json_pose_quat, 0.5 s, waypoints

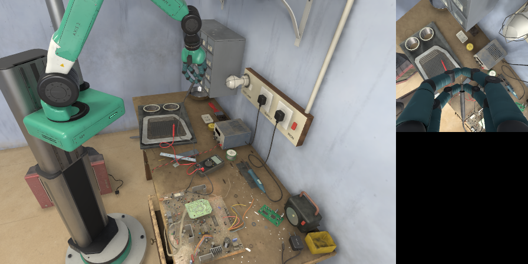R 364 405 355, -1 29 -96, 99 11 2, 0, tips 18 -7 145, 18 6 146, -18 9 147, -18 -10 147. Camera 765 -450 779, -32 73 -61, 90 43 5
{"arm": {"position": [0.364, 0.405, 0.355], "rotation": [0.102, -0.657, -0.739, -0.105], "gripper": 0.000, "thumb": [0.018, -0.007, 0.145], "index": [0.018, 0.006, 0.146], "middle": [-0.018, 0.009, 0.147], "ring": [-0.018, -0.010, 0.147]}}

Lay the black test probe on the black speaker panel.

{"arm": {"position": [0.230, 0.393, 0.268], "rotation": [0.143, -0.547, -0.820, -0.092], "thumb": [0.018, -0.004, 0.144], "index": [0.018, 0.001, 0.145], "middle": [-0.018, 0.002, 0.145], "ring": [-0.018, -0.003, 0.144]}}
